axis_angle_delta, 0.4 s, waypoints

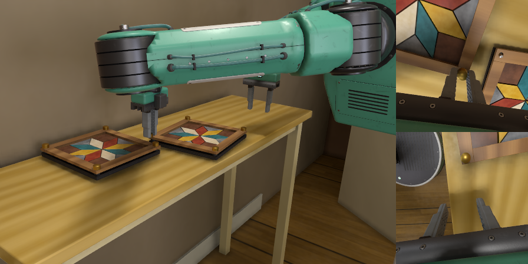R 448 -95 957, 0 0 -100, 98 20 0, 50. L 567 285 929, 0 0 -100, 18 -98 0, 17. Base. Camera -171 976 1280, 60 -73 -33, -76 -64 4

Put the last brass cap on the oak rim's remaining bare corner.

right position: -0.4 -4.9 1.8; rotation: -0.94 0.32 0.13 0.2
left position: 4.3 -5.3 0.6; rotation: -0.20 -0.21 0.96 0.8; gripper: 0.0
base: 0.0 0.0 0.0
